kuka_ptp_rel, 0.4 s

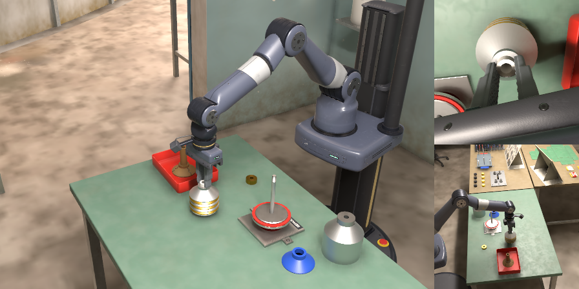R joints 4 57 53 0 70 0, 657 -37 106, 1 0 -100, -6 -100 -1, 22. Torso joints 471. Camera 1508 890 990, -60 -61 -52, -72 70 0

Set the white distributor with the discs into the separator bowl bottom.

PTP_REL {A1 -2.61, A2 -6.62, A3 -0.32, A4 -0.05, A5 7.08, A6 -0.17}
GRIP(0.0)
